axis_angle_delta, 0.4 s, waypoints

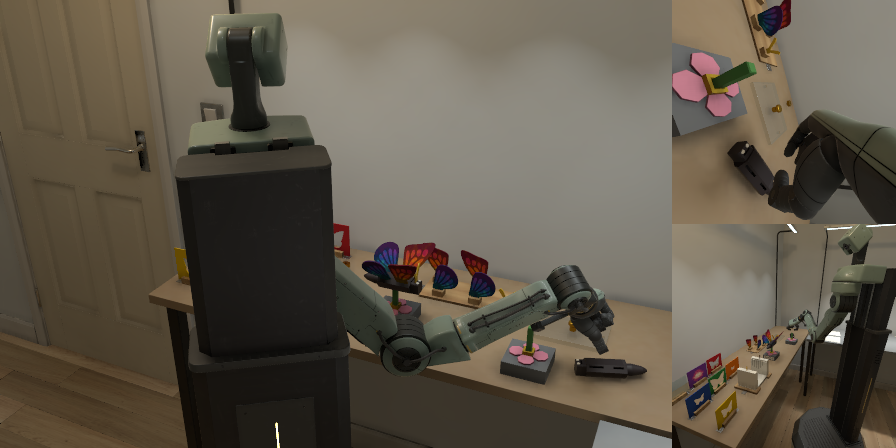R 99 -725 84, -15 -51 -84, 96 -28 0, 13, tips 22 33 129, 23 79 130, 8 52 89, -14 49 80. Base. Camera -1162 7 1015, 90 -11 -42, -14 -99 -4

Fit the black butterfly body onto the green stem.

position: -0.1 -0.3 -1.4; rotation: 0.11 0.10 -0.99 0.1; gripper: 1.4; thumb: 0.0 -0.1 0.0; index: 0.0 0.0 0.0; middle: 0.0 0.0 0.0; ring: 0.0 0.0 0.0
base: 0.0 0.0 0.0
